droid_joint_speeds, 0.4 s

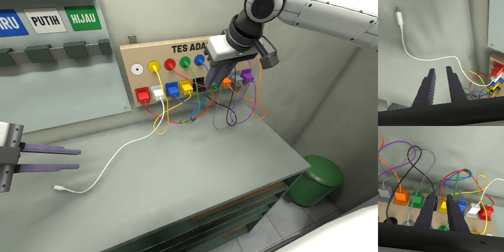R joints 111 58 -94 107 83 -80 46, 552 -276 245, 50 2 -86, -6 100 0, 26. L joints 46 53 -36 111 -95 74 106, 500 160 134, 30 -58 -76, 80 -28 53, 26. Torso joints 371. Base. Head -22 43. Camera 147 -31 495, 68 -27 -68, -38 -93 0

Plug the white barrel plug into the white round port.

[-0.16, 0.62, 0.00, 0.24, -0.01, 0.15, -0.45, 0.80, 0.51, -0.35, -0.61, -0.21, -0.61, 0.74, -0.03, 0.80, 0.000, 0.000, 0.000, 0.000, 0.00, 0.00]
